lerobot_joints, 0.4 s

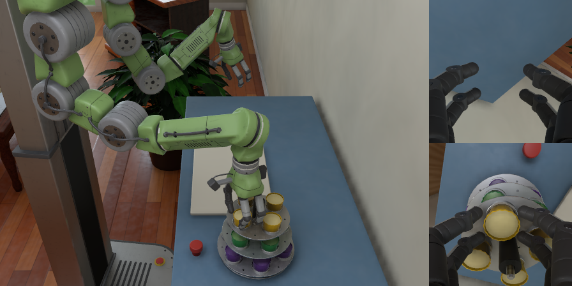R joints 13 -12 71 49 128 137 -4, 500 -290 165, 0 0 -100, -50 87 0, 42, tips 19 -29 146, 18 29 147, -18 30 146, -18 -29 147. L joints 32 -1 14 113 128 134 45, 437 431 172, 27 22 -94, -62 78 0, 54, tips 19 35 146, 18 -35 147, -18 -34 146, -18 34 146. Torso joints 816. Base. Camera 518 -1054 919, -9 81 -58, 99 12 0
{"right_j1.pos": 12.6, "right_j2.pos": -12.4, "right_j3.pos": 70.7, "right_j4.pos": 49.3, "right_j5.pos": 128.3, "right_j6.pos": 137.0, "right_j7.pos": -4.4, "right_grip.pos": 33, "right_thumb_x.pos": 18.5, "right_thumb_y.pos": -28.9, "right_thumb_z.pos": 146.3, "right_index_x.pos": 18.4, "right_index_y.pos": 28.9, "right_index_z.pos": 146.5, "right_middle_x.pos": -18.4, "right_middle_y.pos": 29.6, "right_middle_z.pos": 146.2, "right_ring_x.pos": -18.4, "right_ring_y.pos": -28.9, "right_ring_z.pos": 146.6, "left_j1.pos": 32.0, "left_j2.pos": -0.7, "left_j3.pos": 13.7, "left_j4.pos": 113.1, "left_j5.pos": 127.7, "left_j6.pos": 134.5, "left_j7.pos": 45.4, "left_grip.pos": 43, "left_thumb_x.pos": 18.5, "left_thumb_y.pos": 34.9, "left_thumb_z.pos": 146.3, "left_index_x.pos": 18.4, "left_index_y.pos": -34.8, "left_index_z.pos": 146.7, "left_middle_x.pos": -18.4, "left_middle_y.pos": -33.8, "left_middle_z.pos": 146.2, "left_ring_x.pos": -18.4, "left_ring_y.pos": 33.9, "left_ring_z.pos": 146.3, "t1.pos": 815.6, "forward.pos": 0.0, "left.pos": 0.0, "turn_left.pos": 0.0}

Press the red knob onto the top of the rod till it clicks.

{"right_j1.pos": 13.4, "right_j2.pos": -21.0, "right_j3.pos": 81.0, "right_j4.pos": 52.9, "right_j5.pos": 120.1, "right_j6.pos": 148.0, "right_j7.pos": -0.1, "right_grip.pos": 33, "right_thumb_x.pos": 18.5, "right_thumb_y.pos": -28.6, "right_thumb_z.pos": 146.2, "right_index_x.pos": 18.4, "right_index_y.pos": 28.6, "right_index_z.pos": 146.5, "right_middle_x.pos": -18.4, "right_middle_y.pos": 29.1, "right_middle_z.pos": 146.3, "right_ring_x.pos": -18.4, "right_ring_y.pos": -29.1, "right_ring_z.pos": 146.5, "left_j1.pos": 32.0, "left_j2.pos": -0.8, "left_j3.pos": 13.7, "left_j4.pos": 113.2, "left_j5.pos": 127.7, "left_j6.pos": 134.5, "left_j7.pos": 45.4, "left_grip.pos": 43, "left_thumb_x.pos": 18.5, "left_thumb_y.pos": 34.7, "left_thumb_z.pos": 146.3, "left_index_x.pos": 18.4, "left_index_y.pos": -34.2, "left_index_z.pos": 146.6, "left_middle_x.pos": -18.4, "left_middle_y.pos": -34.1, "left_middle_z.pos": 146.2, "left_ring_x.pos": -18.4, "left_ring_y.pos": 34.0, "left_ring_z.pos": 146.3, "t1.pos": 815.5, "forward.pos": 0.0, "left.pos": 0.0, "turn_left.pos": 0.0}
